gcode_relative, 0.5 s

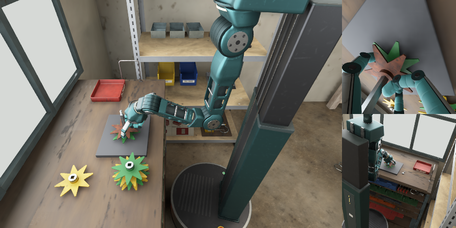R 446 70 853, 34 9 -94, -67 72 -18, 66, tips 0 -57 154, -18 -10 109, -40 23 154. Base. Camera 118 628 1518, 17 -72 -67, -97 -23 0

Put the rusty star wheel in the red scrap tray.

G91 G1 X-0.2 Y0.2 Z68.1 A0.0 B0.0 C0.0 S50.8
